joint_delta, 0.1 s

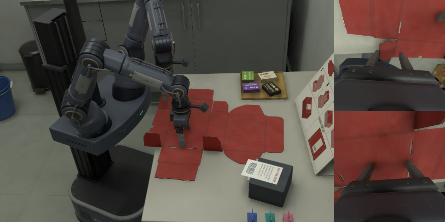R joints -21 37 -9 85 -16 64 4, 511 -126 835, 0 0 -100, 29 -96 0, 94. L joints -16 20 24 110 -23 62 69, 350 32 880, 3 -10 -99, 30 -95 10, 57. Torso joints 362. Base. Camera 1131 -1153 1885, -44 66 -61, 87 48 -10

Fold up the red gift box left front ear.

R502511498507498487503501 L478517513446518501511499 T499 B500500500
